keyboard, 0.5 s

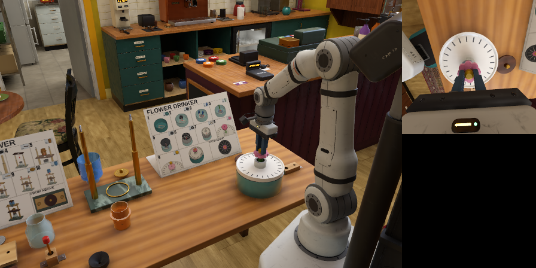R 225 648 1067, 0 100 0, -47 0 88, 20. Base. Camera 818, -1 48 88, 100 1 0

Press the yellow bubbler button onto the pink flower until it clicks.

> f3 s1 z10
